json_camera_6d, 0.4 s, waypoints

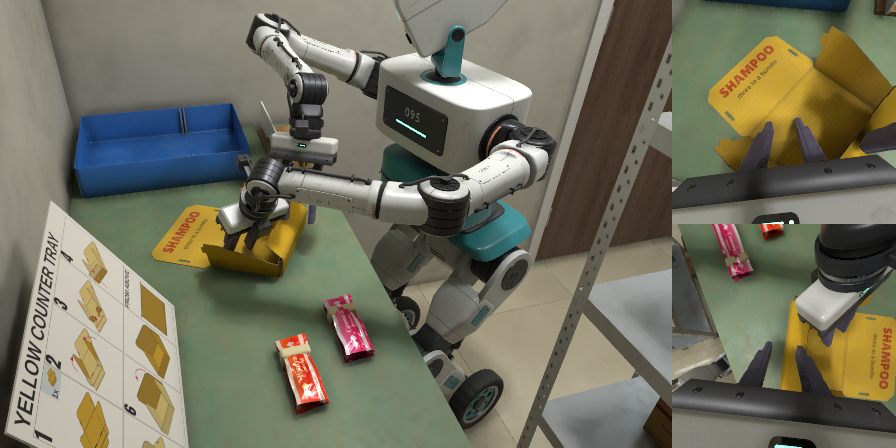R -78 -18 1169, -10 95 31, -98 -15 16, 44. L -205 48 1183, -33 48 81, 79 -33 52, 40. Base. Camera 748, 3 -81 -58
{"right": {"position": [-0.078, -0.018, 1.169], "rotation": [-0.193, 0.283, -0.939, -0.976, -0.151, 0.155], "gripper": 0.044}, "left": {"position": [-0.205, 0.048, 1.183], "rotation": [-0.516, -0.812, 0.272, 0.790, -0.328, 0.518], "gripper": 0.040}, "base": [0.000, 0.000, 0.000]}

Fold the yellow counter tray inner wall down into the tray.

{"right": {"position": [-0.087, -0.008, 1.179], "rotation": [-0.195, 0.285, -0.938, -0.976, -0.150, 0.157], "gripper": 0.044}, "left": {"position": [-0.204, 0.057, 1.189], "rotation": [-0.521, -0.805, 0.284, 0.791, -0.330, 0.515], "gripper": 0.040}, "base": [0.000, 0.000, 0.000]}
